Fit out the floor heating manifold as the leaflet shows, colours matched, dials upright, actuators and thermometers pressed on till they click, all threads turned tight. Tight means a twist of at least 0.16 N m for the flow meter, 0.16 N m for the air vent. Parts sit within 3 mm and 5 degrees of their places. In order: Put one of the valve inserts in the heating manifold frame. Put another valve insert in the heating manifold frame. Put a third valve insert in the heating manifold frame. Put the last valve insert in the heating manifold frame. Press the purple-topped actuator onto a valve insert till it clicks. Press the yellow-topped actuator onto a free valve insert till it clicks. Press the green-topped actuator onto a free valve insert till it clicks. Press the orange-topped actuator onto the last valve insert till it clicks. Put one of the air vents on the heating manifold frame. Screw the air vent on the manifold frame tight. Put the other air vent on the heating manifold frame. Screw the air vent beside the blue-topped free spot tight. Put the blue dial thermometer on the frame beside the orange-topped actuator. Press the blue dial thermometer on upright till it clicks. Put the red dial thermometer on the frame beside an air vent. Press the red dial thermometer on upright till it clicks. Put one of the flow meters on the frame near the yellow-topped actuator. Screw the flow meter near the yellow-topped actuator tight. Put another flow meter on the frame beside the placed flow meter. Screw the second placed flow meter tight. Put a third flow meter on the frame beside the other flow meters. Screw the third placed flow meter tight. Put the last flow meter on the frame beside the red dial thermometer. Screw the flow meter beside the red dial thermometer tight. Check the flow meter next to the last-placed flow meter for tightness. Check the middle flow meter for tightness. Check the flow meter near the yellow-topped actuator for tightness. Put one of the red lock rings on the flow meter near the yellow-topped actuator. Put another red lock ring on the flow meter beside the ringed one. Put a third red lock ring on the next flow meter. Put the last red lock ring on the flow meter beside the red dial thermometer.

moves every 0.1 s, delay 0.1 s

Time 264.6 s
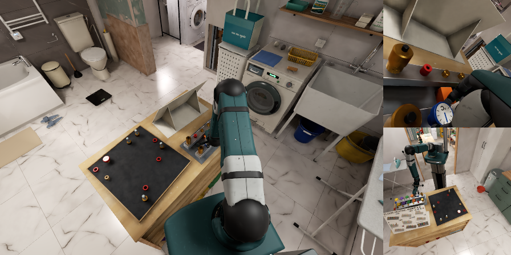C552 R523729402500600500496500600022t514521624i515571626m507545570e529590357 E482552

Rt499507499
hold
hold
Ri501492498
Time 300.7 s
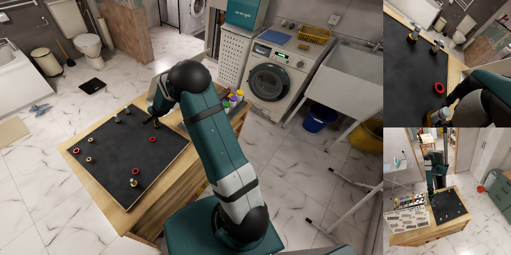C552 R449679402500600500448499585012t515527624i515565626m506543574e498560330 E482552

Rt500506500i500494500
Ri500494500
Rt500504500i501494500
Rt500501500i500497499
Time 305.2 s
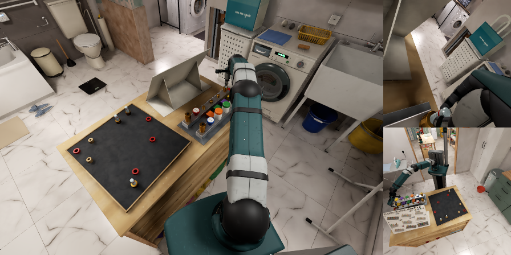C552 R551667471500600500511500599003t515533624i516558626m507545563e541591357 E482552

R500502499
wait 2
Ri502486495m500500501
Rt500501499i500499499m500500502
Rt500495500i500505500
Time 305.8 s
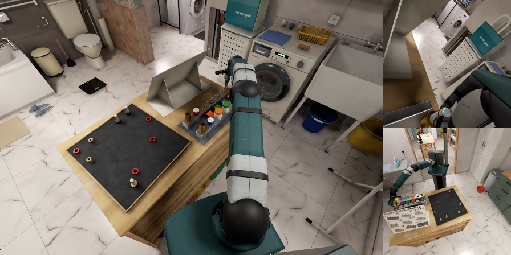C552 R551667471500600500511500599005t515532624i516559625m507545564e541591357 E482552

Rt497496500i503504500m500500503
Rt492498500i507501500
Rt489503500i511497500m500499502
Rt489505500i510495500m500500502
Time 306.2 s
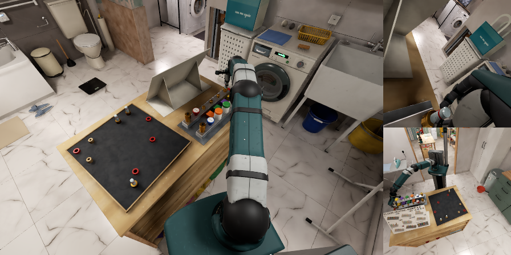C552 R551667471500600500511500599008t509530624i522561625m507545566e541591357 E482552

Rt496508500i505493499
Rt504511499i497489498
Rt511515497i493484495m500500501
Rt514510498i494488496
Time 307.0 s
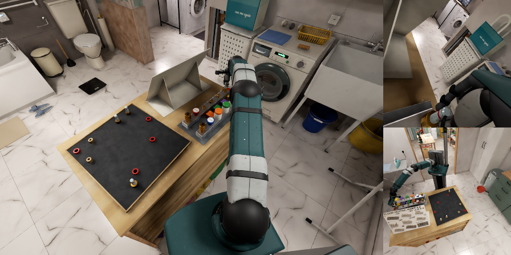C552 R550667471500600500511500599000t507536624i524554626m507545569e541591357 E482552

Rt513514495i495486494
Rt513515494i496486493
Ri497485493
hold
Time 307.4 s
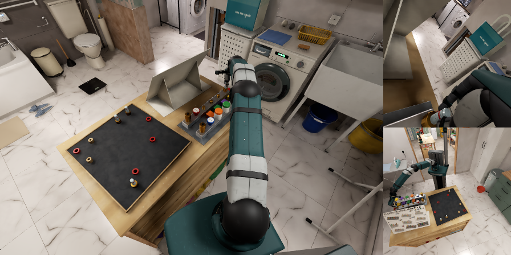C552 R550667471500600500511500599003t511533624i517557626m507545569e541591357 E482552

Rt506500500i498501500
Rt505498500i499503500
Rt503496500i499505500
Rt501497499i501503499
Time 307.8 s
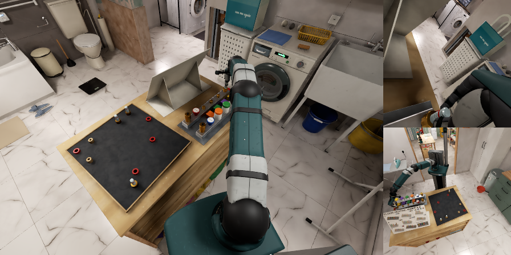C552 R550667471500600500511500599007t516531625i515561626m507545569e541591357 E482552

Rt494498500i505501500
Rt489502500i510498500
R500500500t487505500i511495500
Rt492507500i507494500
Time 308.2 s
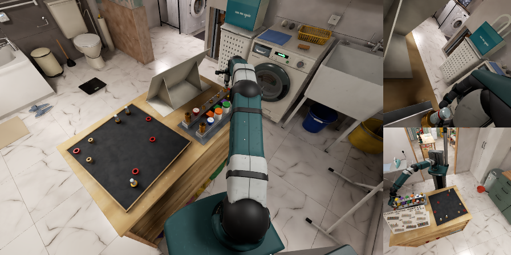C552 R551667471500600500511500599007t506531624i525560626m507545569e541591357 E482552

Rt501510499i501491498
Rt509514498i495486496
Rt512515496i493484494
Rt514510498i495489496
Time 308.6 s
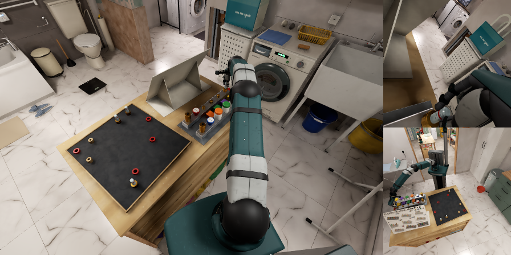C552 R550667471500600500511500599000t505537624i525553625m507545569e541591357 E482552

hold
Rt514511497i496489495
Rt513512496i495488494
Rt513514495
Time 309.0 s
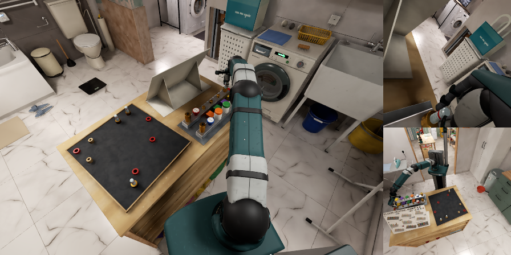C552 R550667471500600500511500599001t508534625i521556626m507545569e541591357 E482552

Rt513515494
Rt512517494i499485494
hold
hold
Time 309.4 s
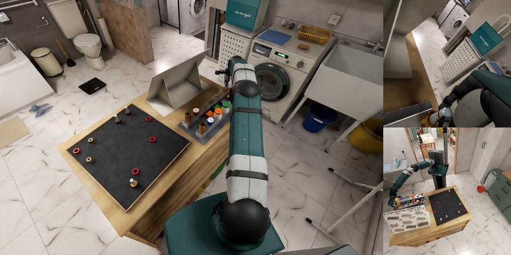C552 R550667471500600500511500599003t512533624i518557626m507545569e541591357 E482552

Rt505499500i498502500
Rt504496500i498505500
Rt503496499
Rt497497499i502503499
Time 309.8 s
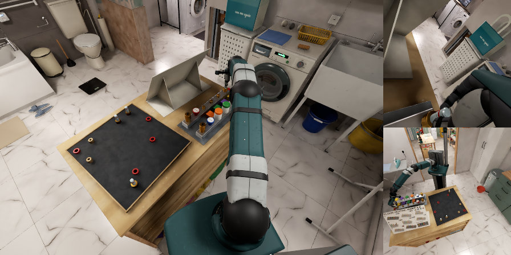C552 R550667471500600500511500599008t516530624i516561626m507545569e541591357 E482552

Rt491500500i508500500
Rt487504500i511496500
Rt489506500i510494500
Rt497509500i503492499
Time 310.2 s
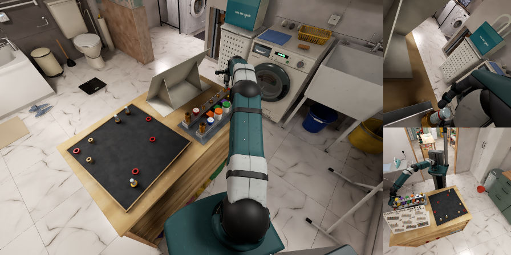C552 R550667471500600500511500599005t504532624i526559626m507545569e541591357 E482552

Rt506512499i496488497
Rt512515497i493484495
Rt514510498i495489496
hold
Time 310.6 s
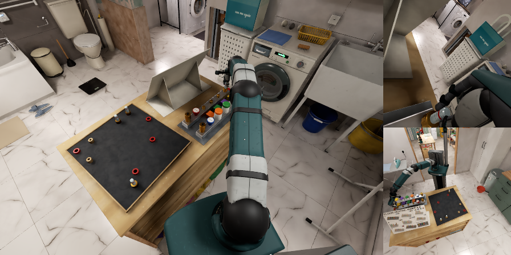C552 R550667471500600500511500599000t506537624i524554626m507545569e541591357 E482552

Rt514510497i496489495
Rt513512496i496488494
Rt513513495i496487494
Rt513515495i496486494
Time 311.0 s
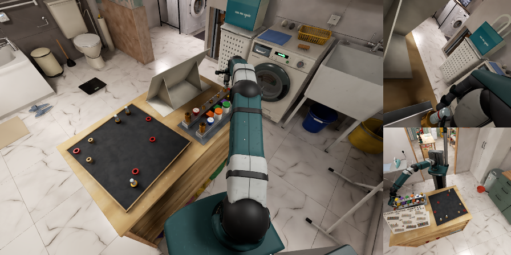C552 R550667471500600500511500599000t508535624i522555626m507545569e541591357 E482552

Rt513516494
hold
hold
Rt506500500i497501500
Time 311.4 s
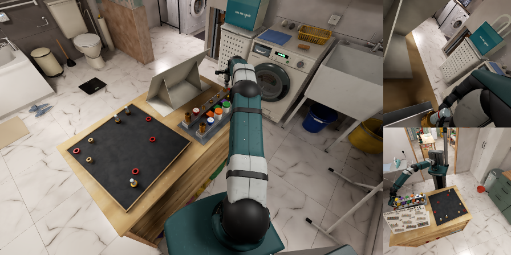C552 R550667471500600500511500599003t511533624i518557626m507545569e541591357 E482552

Rt505497500i497504500
Rt505496499i498505499
Rt500497499i501503499
Rt493499500i506501500
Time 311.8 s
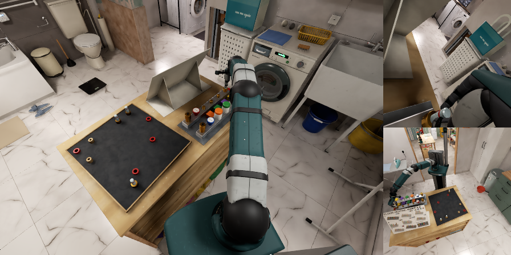C552 R550667471500600500511500599008t516529624i516561625m507545569e541591357 E482552

Rt488503500i510498500
R500500500t488506500i511495500
Rt493507500i506493500
Rt503510499i499490498
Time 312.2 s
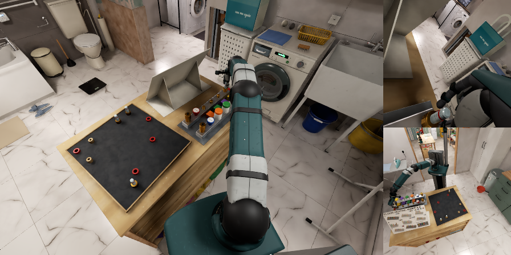C552 R550667471500600500511500599003t503533624i528558626m507545569e541591357 E482552

Rt510514498i494485495
Rt512515497i493484494
Rt513510498i495489496
Rt514510498
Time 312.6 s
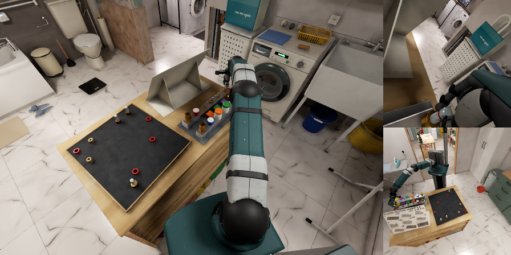C552 R550667471500600500511500599000t506537624i523554626m507545569e541591357 E482552

Rt514511497
Rt513513496i496488494
Rt513514494i496487493
Rt513515494i496486493
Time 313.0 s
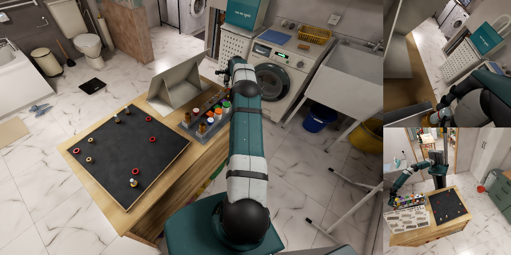C552 R550667471500600500511500599001t509534624i520556626m507545569e541591357 E482552

hold
Rt511517494
Ri501484494
Rt505499500i499502500
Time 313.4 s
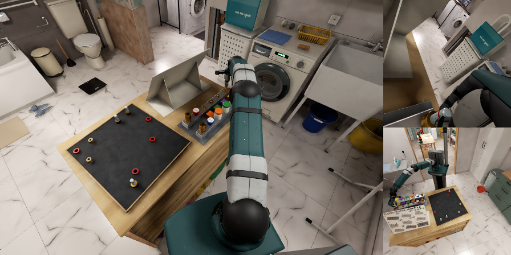C552 R550667471500600500511500599003t513533624i516558625m507545569e541591357 E482552

Rt504496500i499505500
Rt502496500
Rt496498500i504502500
Rt490501500i509499500
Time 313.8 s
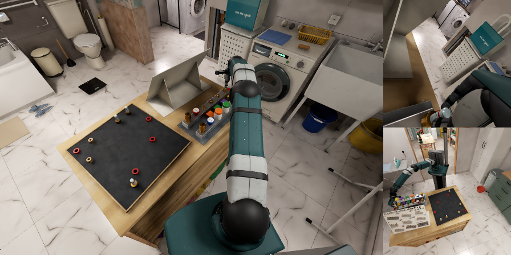C552 R550667471500600500511500599009t514529624i518562626m507545569e541591357 E482552

Rt488505500i512496500
Rt491506500i509494500
Rt499509499i502492499
Rt507513498i495487496
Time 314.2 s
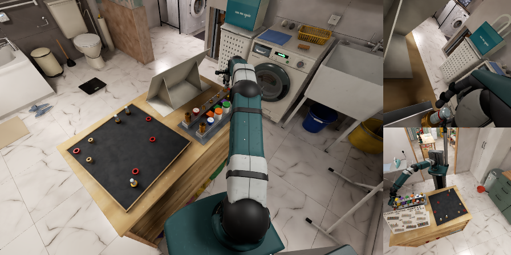C552 R550667471500600500511500599000t505536624i527555625m507545569e541591357 E482552

Rt512515496i493484494
R500500500t514510498i495489496
hold
Rt513511497i495489495
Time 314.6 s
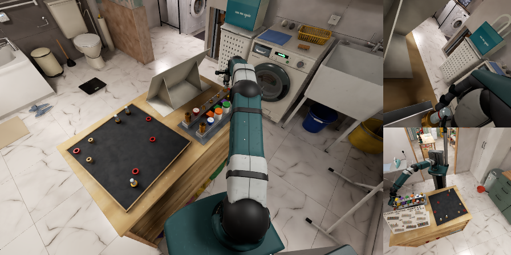C552 R550667471500600500511500599000t508536625i524554626m507545569e541591357 E482552

Rt512512496i495488494
Rt512514495
Rt512516494i497486494
hold
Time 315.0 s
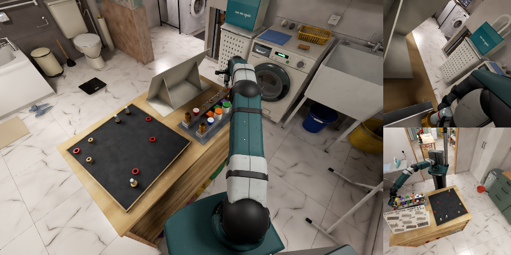C552 R550667471500600500511500599002t510534624i520557626m507545569e541591357 E482552

Ri499484494
Rt509518493
Rt503499500i498501500
Rt503496499i498504499
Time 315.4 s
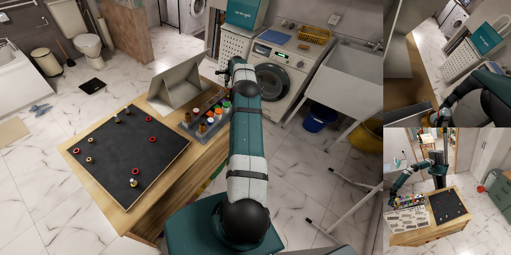C552 R550667471500600500511500599004t514533624i517558626m507545569e541591357 E482552

Rt502496499i498505499
Rt498497499i502503499
Rt492500500i507500500
Rt488503500i511497500
